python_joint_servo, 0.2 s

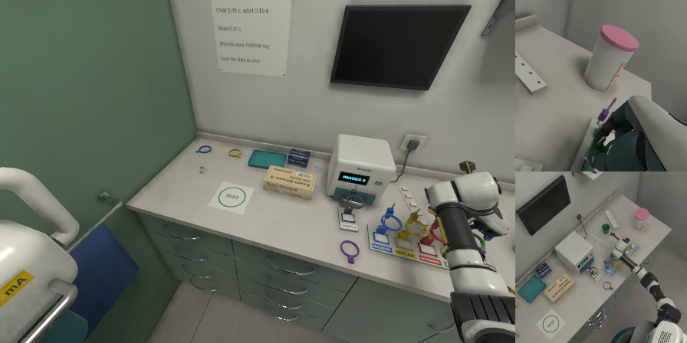R joints 31 41 63 -3 -88 95, 448 -677 125, 22 -8 -97, -35 -94 0, 4, tips 15 33 124, 16 59 125, 7 45 63, -10 43 56, -22 42 51. Torso joints 456. Base. Camera 77 -8 669, 77 -2 -64, -3 -100 0
arm.servo_j([0.544, 0.720, 1.094, -0.051, -1.538, 1.650])
arm.gripper.move(0.004)
arm.move_thumb(0.015, 0.033, 0.124)
arm.move_index(0.016, 0.059, 0.125)
arm.move_middle(0.007, 0.045, 0.063)
arm.move_ring(-0.010, 0.043, 0.056)
arm.move_little(-0.022, 0.042, 0.051)
torso.move(0.456)
base.move(0.000, 0.000, 0.000)

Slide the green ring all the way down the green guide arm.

arm.servo_j([0.538, 0.719, 1.090, -0.050, -1.529, 1.655])
arm.gripper.move(0.000)
arm.move_thumb(0.016, 0.044, 0.121)
arm.move_index(0.017, 0.048, 0.122)
arm.move_ring(-0.011, 0.042, 0.056)
